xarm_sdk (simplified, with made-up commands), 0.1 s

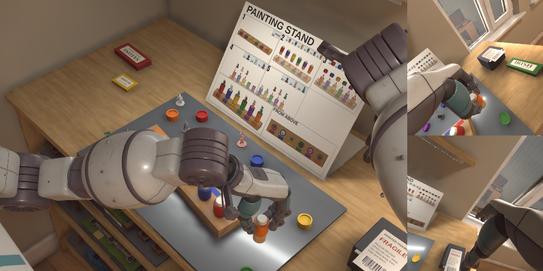R 705 -208 400, 12 1 -99, 99 -10 12, 119, tips 21 -14 152, 30 130 154, 6 130 155. L 560 -58 126, 0 -1 -100, -97 26 -1, 23, tips 22 -36 153, 34 -79 155, 8 -79 155. Camera 55 -473 997, 46 55 -70, 76 -64 0
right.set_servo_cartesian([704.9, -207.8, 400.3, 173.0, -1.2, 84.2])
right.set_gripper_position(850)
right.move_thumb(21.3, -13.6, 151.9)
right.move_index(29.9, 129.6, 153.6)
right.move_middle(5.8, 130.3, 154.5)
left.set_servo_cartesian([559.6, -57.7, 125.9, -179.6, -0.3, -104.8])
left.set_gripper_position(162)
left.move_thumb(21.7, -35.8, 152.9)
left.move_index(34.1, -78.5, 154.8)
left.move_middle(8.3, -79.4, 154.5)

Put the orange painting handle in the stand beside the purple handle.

right.set_servo_cartesian([704.7, -207.2, 400.0, 173.0, -1.2, 84.2])
right.move_thumb(21.2, -13.5, 151.9)
right.move_index(30.0, 129.5, 153.6)
left.set_servo_cartesian([561.3, -11.9, 159.0, -180.1, 0.0, -104.8])
left.set_gripper_position(55)
left.move_thumb(23.5, -50.8, 149.2)
left.move_index(32.6, -70.8, 152.8)
left.move_middle(8.9, -73.2, 152.5)
